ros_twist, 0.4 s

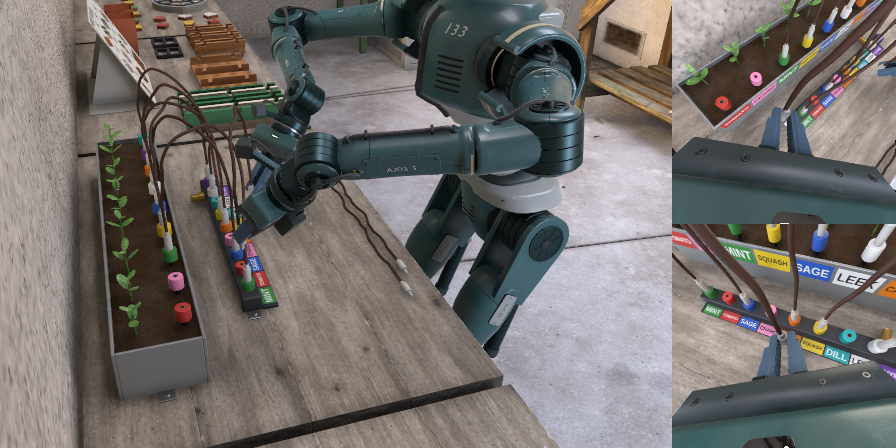R 497 -10 109, 60 31 -73, 52 -85 7, 11. L 574 290 193, 41 -52 -75, -80 -59 -3, 11. Base. Camera 729 1196 744, -27 -82 -51, -95 31 0

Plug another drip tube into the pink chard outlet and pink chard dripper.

right_twist: {linear: {x: 0.108, y: 0.119, z: -0.006}, angular: {x: 0.16, y: -0.02, z: -0.42}}
right_gripper: {position: 0.000}
left_twist: {linear: {x: 0.207, y: -0.061, z: -0.029}, angular: {x: -0.14, y: -0.01, z: 0.21}}
left_gripper: {position: 0.000}
cmd_vel: {linear: {x: 0.000, y: 0.000}, angular: {z: 0.000}}
